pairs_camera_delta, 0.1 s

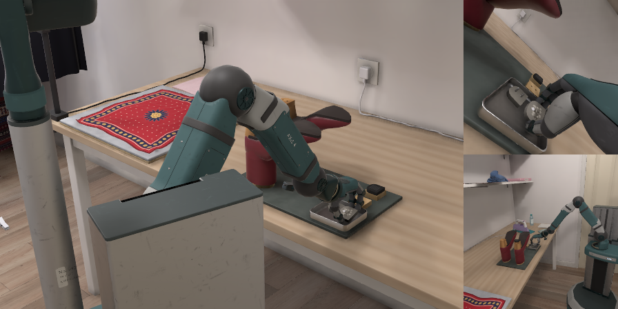R 288 142 1576, 25 76 60, 67 -59 46, 36, tips 16 21 124, 21 72 125, 4 72 125. Base. Camera 852, -4 -90 -43

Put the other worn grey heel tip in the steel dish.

position x=+0 y=+0 z=+0 grip=+6 thumb thumb_x=-1 thumb_y=-4 thumb_z=+0 index index_x=+0 index_y=+4 index_z=+0 middle middle_x=+0 middle_y=+4 middle_z=+0 | base forward=+0 left=+0 turn_left=+0.0
